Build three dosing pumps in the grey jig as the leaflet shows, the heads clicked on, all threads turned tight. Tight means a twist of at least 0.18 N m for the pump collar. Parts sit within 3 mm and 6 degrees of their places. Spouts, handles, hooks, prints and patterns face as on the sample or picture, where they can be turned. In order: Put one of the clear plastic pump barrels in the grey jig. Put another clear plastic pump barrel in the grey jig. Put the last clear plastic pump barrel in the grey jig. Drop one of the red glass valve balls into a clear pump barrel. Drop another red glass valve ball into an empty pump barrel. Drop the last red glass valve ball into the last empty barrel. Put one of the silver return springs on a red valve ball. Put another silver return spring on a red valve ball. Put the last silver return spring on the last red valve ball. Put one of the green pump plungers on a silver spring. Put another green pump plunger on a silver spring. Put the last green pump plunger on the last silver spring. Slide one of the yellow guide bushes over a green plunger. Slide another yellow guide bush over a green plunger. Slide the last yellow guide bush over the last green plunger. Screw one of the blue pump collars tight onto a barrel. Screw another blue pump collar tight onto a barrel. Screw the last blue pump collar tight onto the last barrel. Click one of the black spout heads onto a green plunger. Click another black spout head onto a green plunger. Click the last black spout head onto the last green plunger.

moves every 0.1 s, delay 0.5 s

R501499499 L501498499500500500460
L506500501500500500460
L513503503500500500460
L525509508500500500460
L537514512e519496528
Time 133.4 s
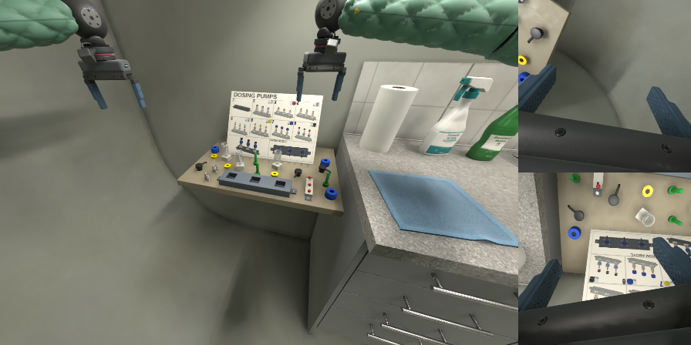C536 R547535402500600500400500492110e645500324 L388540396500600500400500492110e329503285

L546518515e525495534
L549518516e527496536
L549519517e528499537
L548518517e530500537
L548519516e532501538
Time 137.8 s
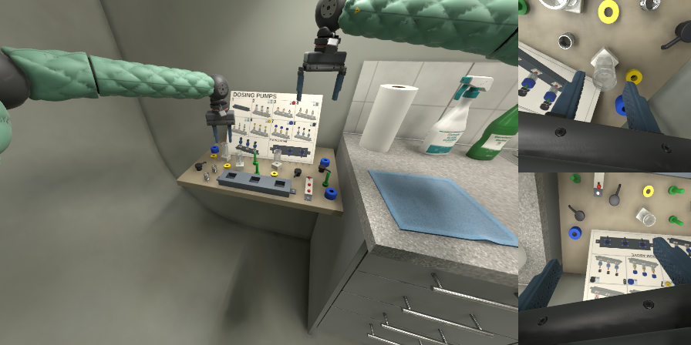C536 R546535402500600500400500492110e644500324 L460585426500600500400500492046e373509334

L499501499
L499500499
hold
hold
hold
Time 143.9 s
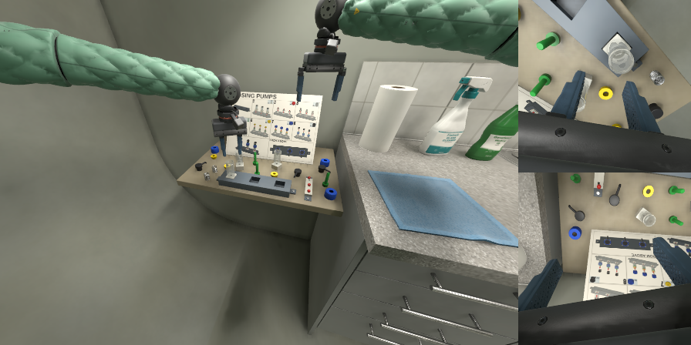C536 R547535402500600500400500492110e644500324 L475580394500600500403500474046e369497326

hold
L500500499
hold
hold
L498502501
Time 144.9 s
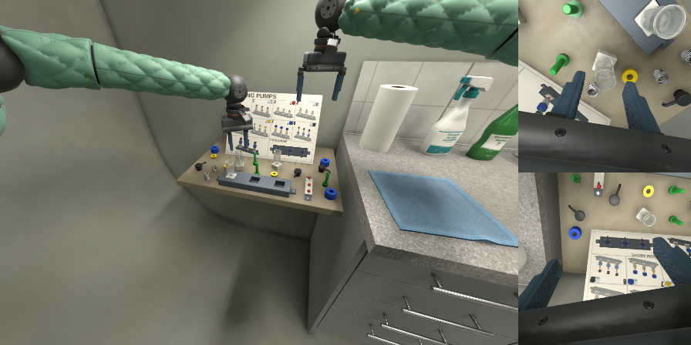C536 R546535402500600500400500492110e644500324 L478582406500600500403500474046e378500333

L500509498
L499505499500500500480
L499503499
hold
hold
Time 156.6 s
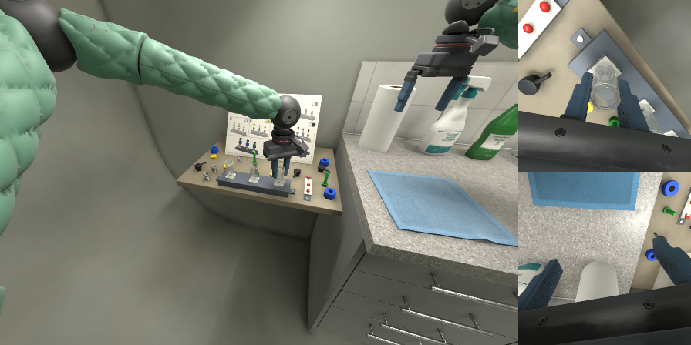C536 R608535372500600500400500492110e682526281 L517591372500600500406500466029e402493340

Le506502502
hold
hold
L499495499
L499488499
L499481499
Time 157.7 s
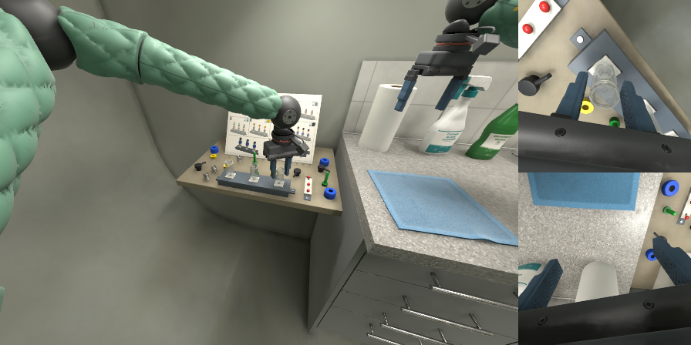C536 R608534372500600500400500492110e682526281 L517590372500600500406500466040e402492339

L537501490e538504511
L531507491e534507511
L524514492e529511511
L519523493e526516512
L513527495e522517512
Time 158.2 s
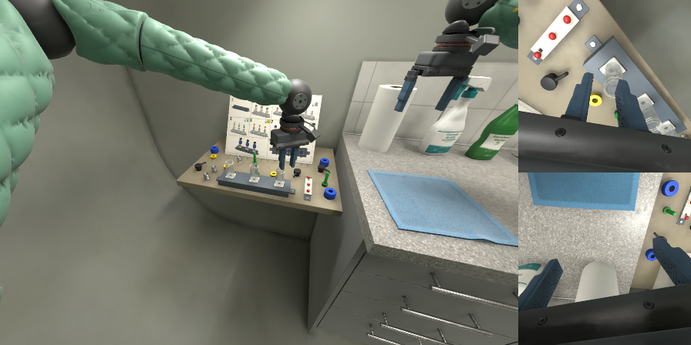C536 R609534372500600500400500492110e682526281 L524581371500600500406500466028e407487338

L507526497
L503520498
L500514499
L499506499
L499502499
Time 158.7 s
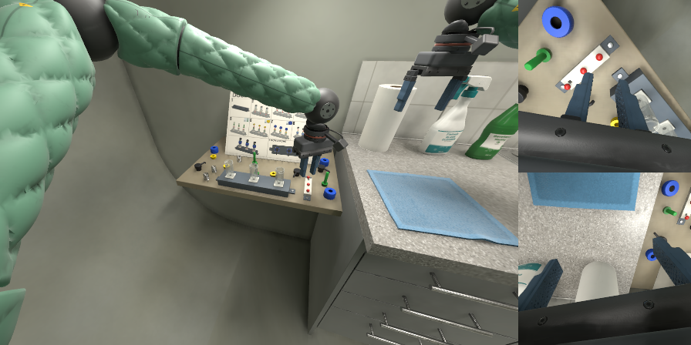C536 R608534372500600500400500492110e681526281 L540587367500600500406500466028e423489343

hold
R499498499
hold
L499500499
L499504498
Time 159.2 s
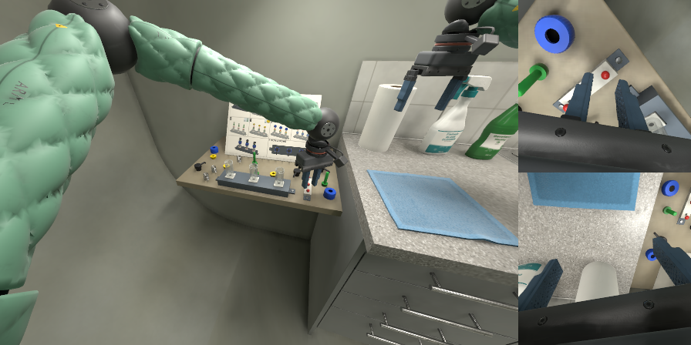C536 R608534372500600500400500492110e681526281 L542597366500600500406500466028e426494345

L499508498
L499510499
L499509499
L499505499e506505503
L499502498500500500481
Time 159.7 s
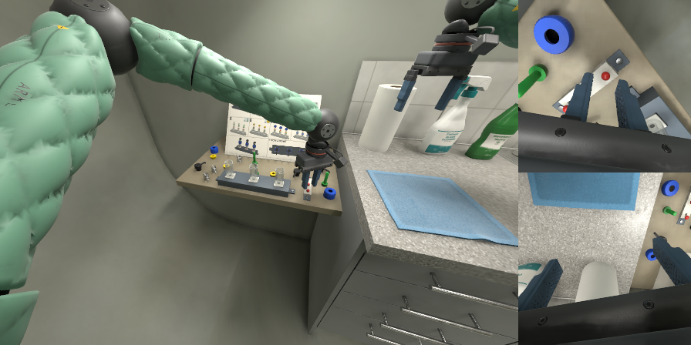C536 R608534372500600500400500492110e681526281 L542598366500600500406500466028e426494346

L499501498
L499500499
hold
hold
hold
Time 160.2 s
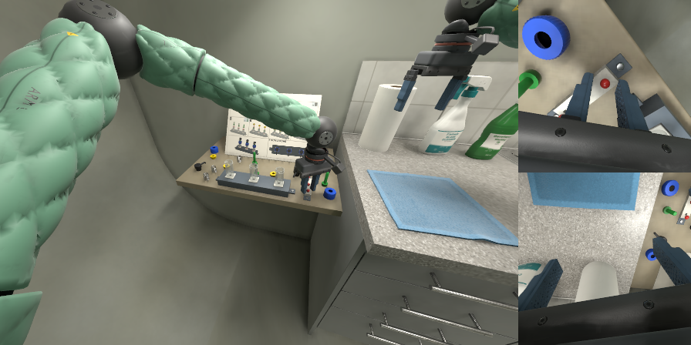C536 R608534372500600500400500492110e681526281 L542603366500600500406500466028e427496347

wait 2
L499491499
L498482499
L494471500
L489462502e488489493
L479461504e480488491
L470466506e473492492
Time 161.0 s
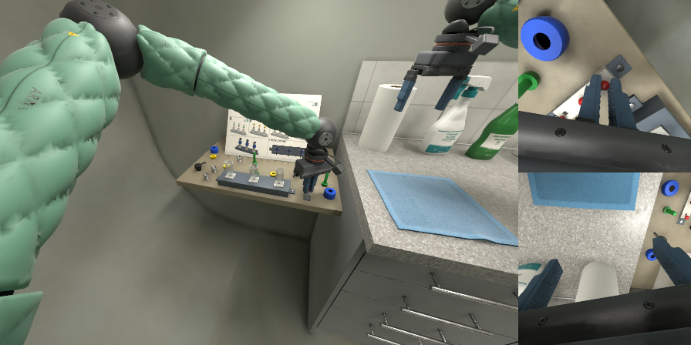C536 R608534372500600500400500492110e681526281 L542603366500600500406500466011e428496347

L463474508e468497493
L460480510e467500493
L464490509e472503495
L471498506e480506498
L483504503e491508502
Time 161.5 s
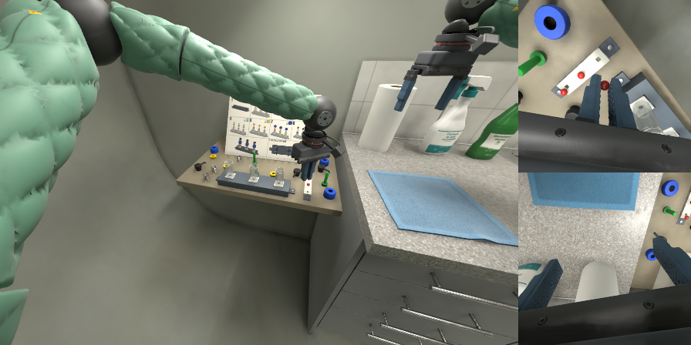C536 R608534372500600500400500492110e681526281 L537588367500600500406500466011e420489342

L493507501e499508504
hold
hold
hold
hold
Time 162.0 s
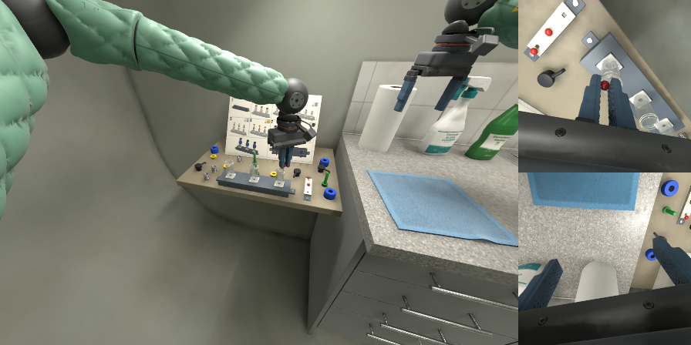C536 R608535372500600500400500492110e682526281 L519581372500600500406500466011e402488337

L499499499500500500508
L499498499
L502493499
L508488499500500499509
L523490500
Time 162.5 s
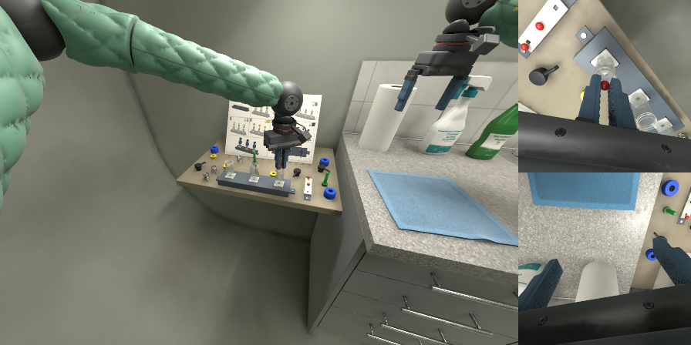C536 R608534372500600500400500492110e682526281 L517582372500600500406500466011e401488337

L538495502e540503513
L543502502
L540508502
L532517501
L523524501501500500500e532516513
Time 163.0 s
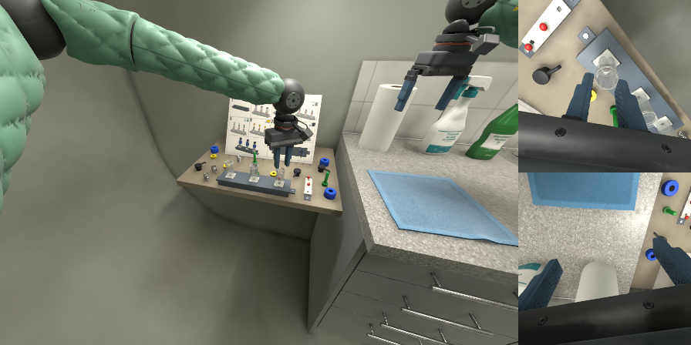C536 R608534372500600500400500492110e682526281 L519580372500600500406500466028e402488337

L514529500e525517511
L508529499e518519511
L503522499e511517509
L501513499e508512507
L499505499e505509505
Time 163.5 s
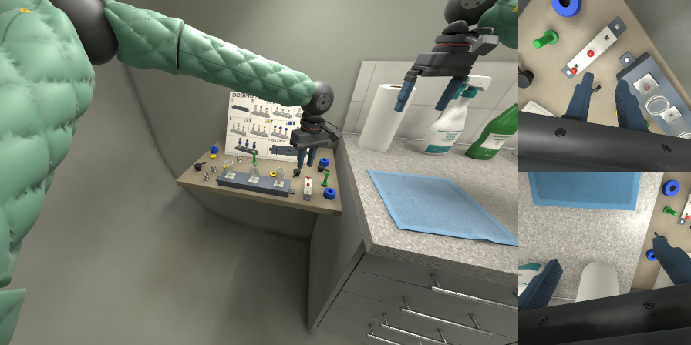C536 R608535372500600500400500492110e681526281 L539584374500600499406500466028e421491343

Le504507504
hold
hold
L500503500
L501507500
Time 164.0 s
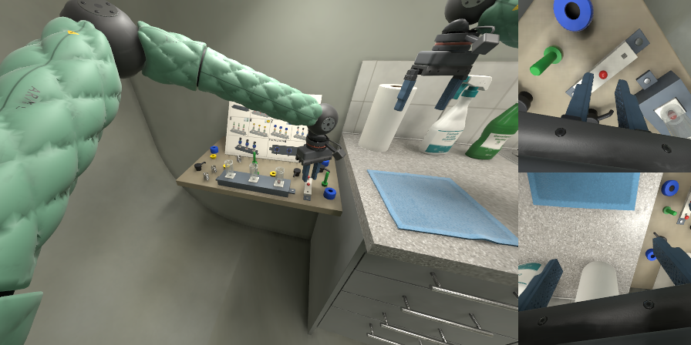C536 R608534372500600500400500492110e681526281 L544597374500600500406500466028e428496347

L500509499
L499509499
L499507499
L500504499500500500482
L499501499
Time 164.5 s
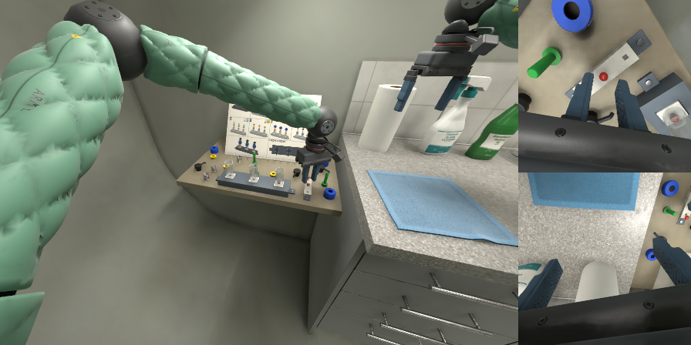C536 R608535372500600500400500492110e681526281 L544599375500600500406500466028e429497347

L499500499
hold
hold
L499499499
hold
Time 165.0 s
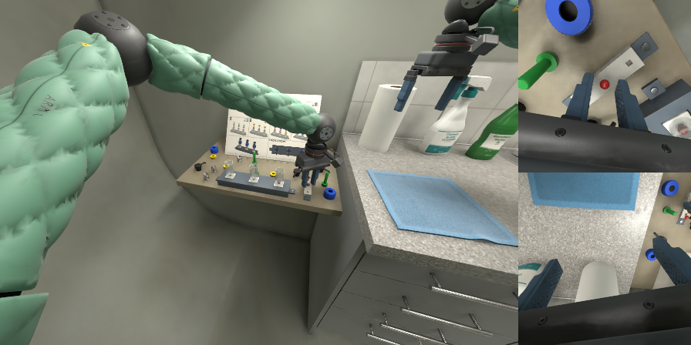C536 R608535372500600500400500492110e681526281 L544603374500600500406500466019e430500349

hold
L499492499e504500500
L498484499e502496498
L496473499e497494497
L493467499e493492496
L487467500e488491495
L480470501e483492494
L472474502e477494493
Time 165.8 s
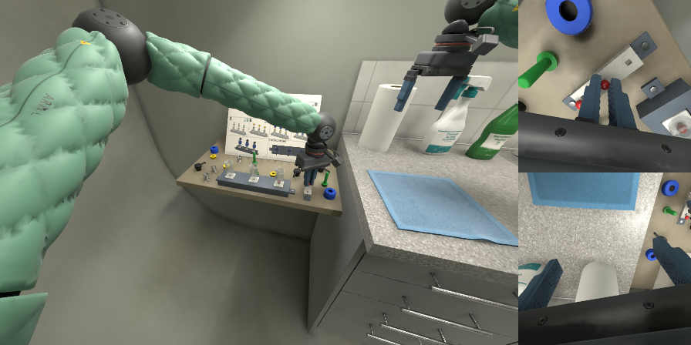C536 R608535372500600500400500492110e681526281 L544602374500600500406500466011e430499348

L466477502e472495493
L459481502e466497492
L453486502e462500491
L450491502e460503491
L451492503e461504490
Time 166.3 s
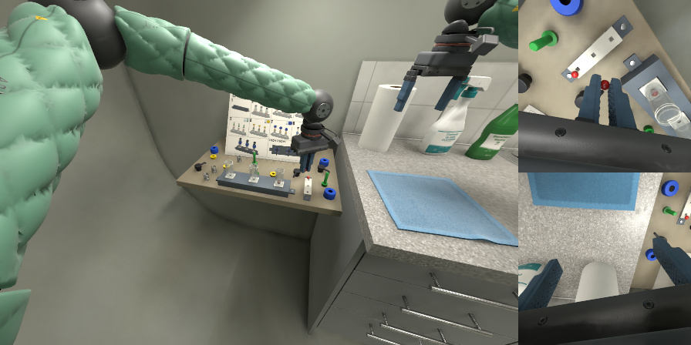C536 R608535372500600500400500492110e681526281 L537586375500600500406500466011e422492344

L451495503e462505489
L455499502e466507490
L463504502e474509494
L474508501e484510499
L485510500e492509502
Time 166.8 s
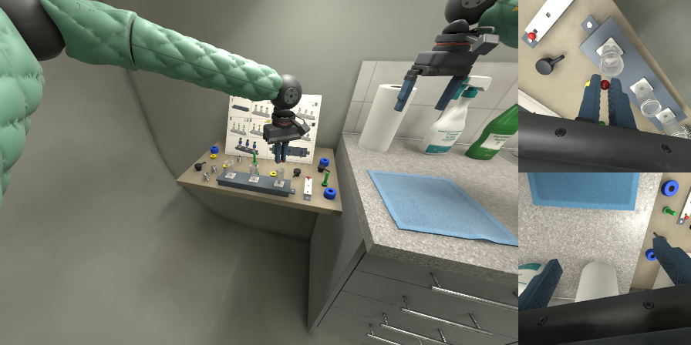C536 R608534372500600500400500492110e682526281 L514579377500600500406500466011e401488337

L494508499
L498504499
hold
hold
hold
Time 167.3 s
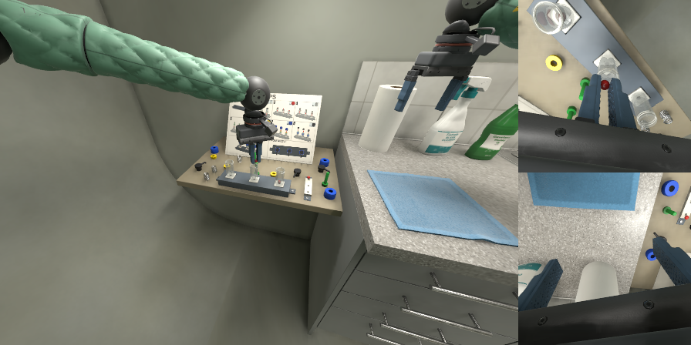C536 R609534372500600500400500492110e682526281 L495581379500600500406500466011e383490331

L499499499500500499508
hold
L499499499500500500500
hold
L500494499
L501487499
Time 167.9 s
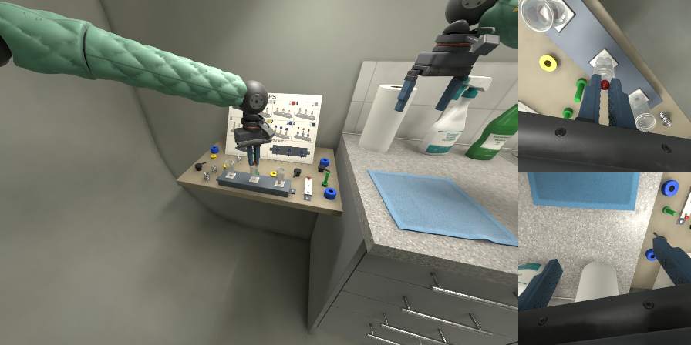C536 R609534372500600500400500492110e682526281 L494583379500600500406500466011e382491331

L508484500500500500509
L520485501
L533492503e534498515
L543500505e544501519
L549506505e549506522
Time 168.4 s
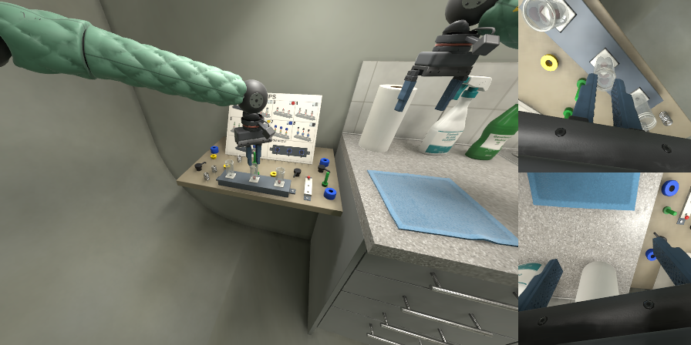C536 R609534372500600500400500492110e682526281 L494581379500600500406500466019e382491331

L550510505e551510523
L550511505e552511521
L549512504e552514519
L546515504e549517518
L542519504e546519516
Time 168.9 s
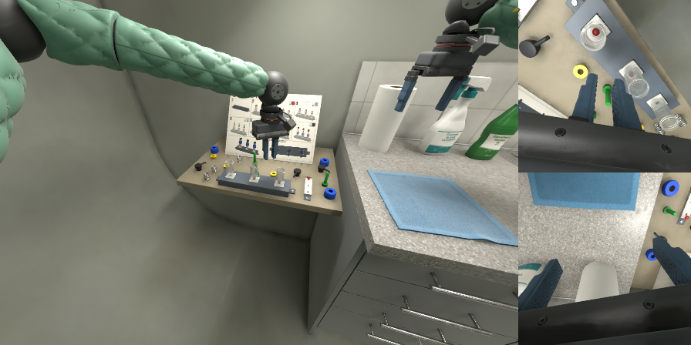C536 R609534372500600500400500492110e682526281 L511578381500600499406500466019e394489335

L534522503
L522524502
L512520501
L504514499
L500507499
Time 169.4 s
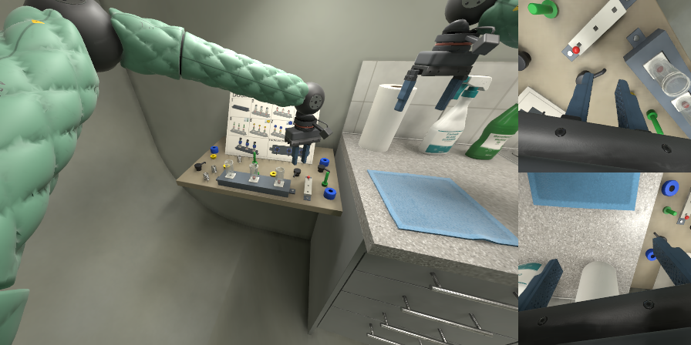C536 R608534372500600500400500492110e681526281 L537586384500600499406500466028e419493344

hold
hold
hold
hold
L500503499
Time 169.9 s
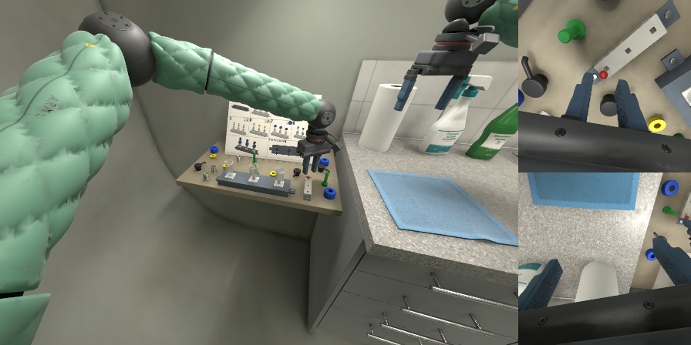C536 R608534372500600500400500492110e681526281 L546597385500600499406500466028e431500349

L500507500
L500509500e509508504
L499510500
L500507499
L499504499501500500482
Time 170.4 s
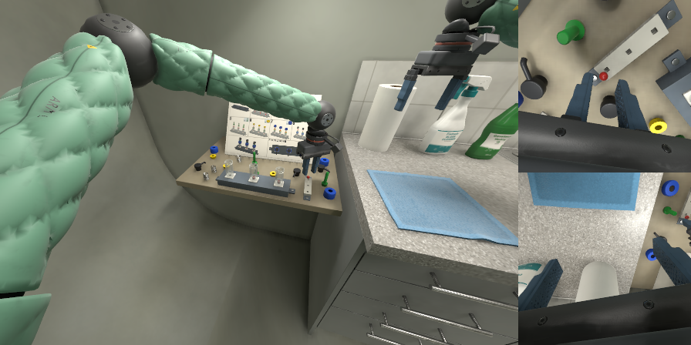C536 R608534372500600500400500492110e681526281 L546597385500600500406500466028e431501349

L499501499
hold
L499499499
L499499499500500500497
hold
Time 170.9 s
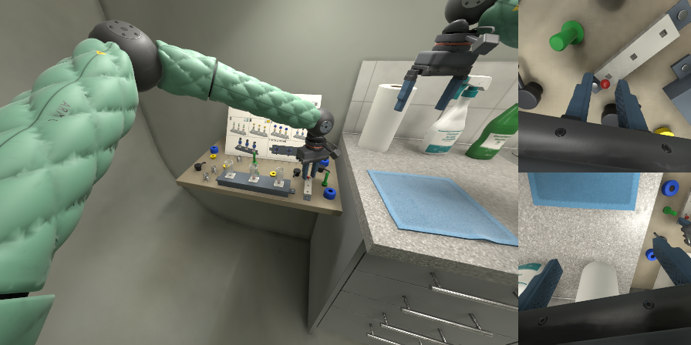C536 R608534372500600500400500492110e681526281 L547603385500600500406500466028e433503350

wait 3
L499491499
L497482499
L492473499
L485468498e488490495
L474471498e480490494
L464474499e471491493
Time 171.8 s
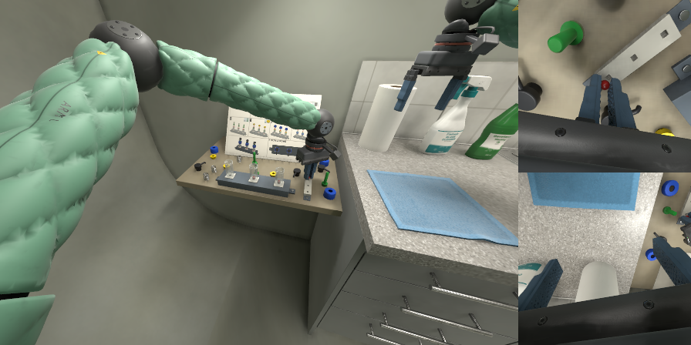C536 R608534372500600500400500492110e681526281 L547603385500600500406500466010e433503350

L456481499e464495493
L451485499e460497491
L447488499e457499490
L445490499e457500488
L446490498e458501487
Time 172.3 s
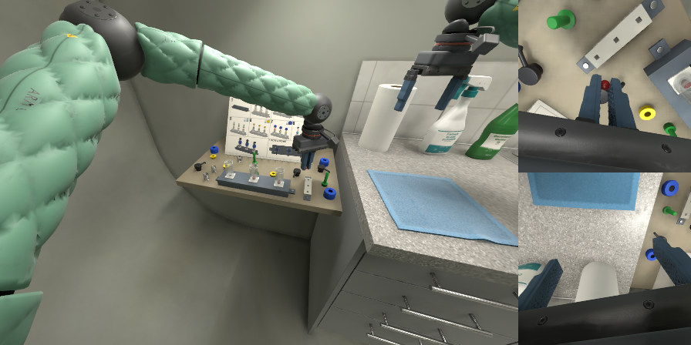C536 R608534372500600500400500492110e681526281 L540590385500600501406500466010e425496346

L448491498e459503487
L447491499e459504485
L447491499e460505483
L448492499e462506483
L449494499e464506483
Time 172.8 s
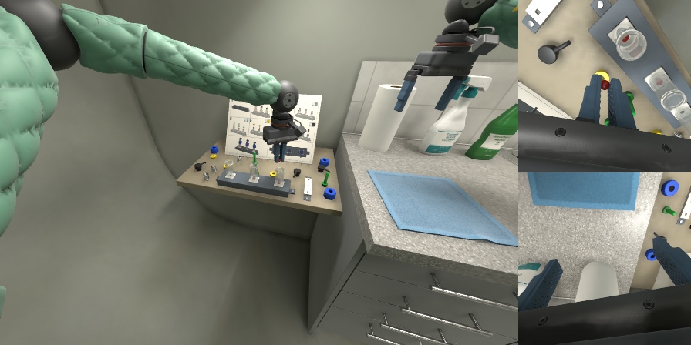C536 R608534372500600500400500492110e682526281 L514583385500600501406501466010e400492339

L459501498e473508488
L468507499e480510493
L482509499
L493508499
L498505499
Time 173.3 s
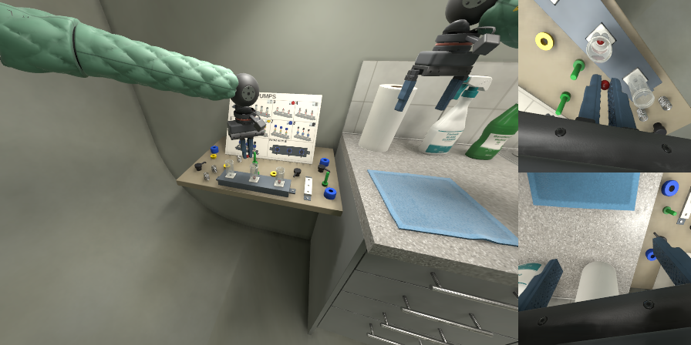C536 R609534372500600500400500492110e682526281 L485579385500600501406501466010e376492328

hold
hold
hold
L499498499500500500509
hold
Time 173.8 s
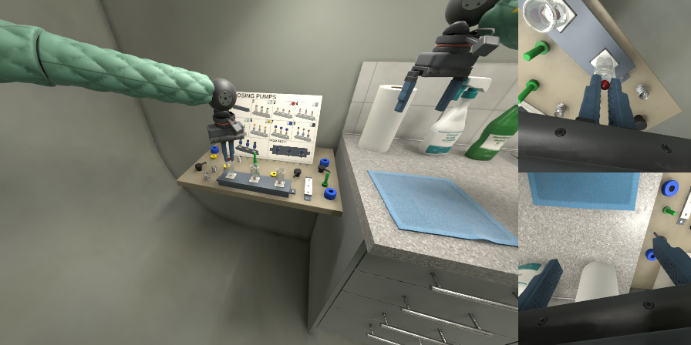C536 R609535372500600500400500492110e683526281 L471583385500600500406500466010e365495323

hold
hold
L498496499
L496490499
L485488501500500499518
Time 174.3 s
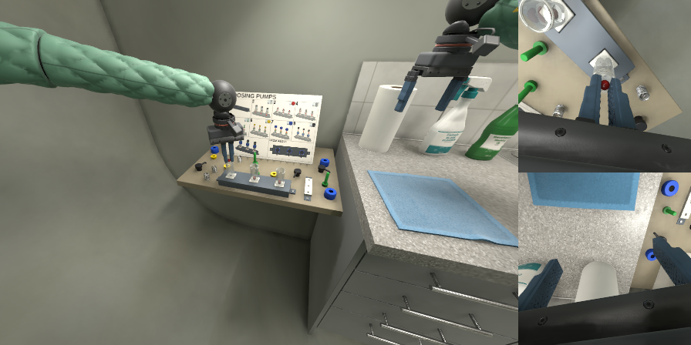C536 R609535372500600500400500492110e682526281 L471583385500600500406500466010e365495323

L469491503e483505489
L459497504
L458502505
L464511505
L472521504e489514499
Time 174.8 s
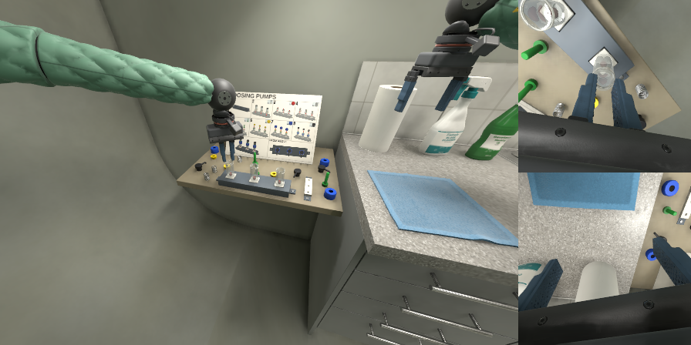C536 R609535372500600500400500492110e682526281 L471581385500600500406500466019e364495322

L481528502e495513503
L489530500
L494525499
L497517499
L498509499
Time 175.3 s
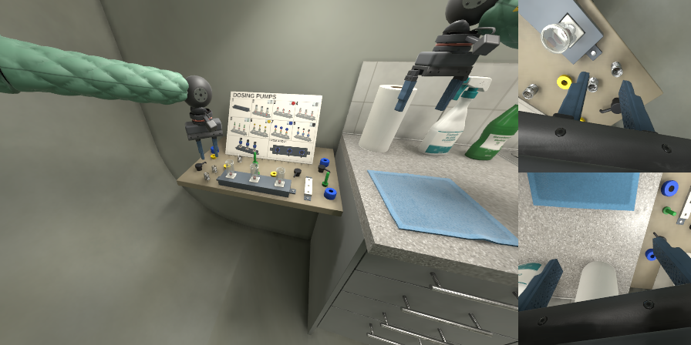C535 R609534372500600500400500492110e683526281 L452582388501600500406501466037e352500314

hold
hold
hold
hold
L500503499
